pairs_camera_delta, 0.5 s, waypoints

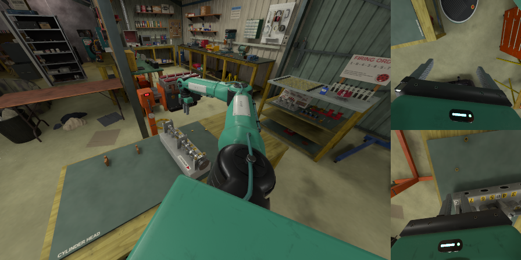R -64 -127 921, 0 79 62, 58 50 -64, 22. L -418 213 -116, 0 79 62, 17 61 -77, 110. Base. Head -66 38. Camera 670, 0 -78 -62

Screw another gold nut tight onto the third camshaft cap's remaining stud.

R: position x=+28 y=+40 z=+42 rotation rx=+0.2 ry=-25.8 rz=-20.2 grip=+5 | L: position x=+0 y=+0 z=+0 | base forward=+0 left=+0 turn_left=+0.0 | head pan=+0.1 tilt=+0.0
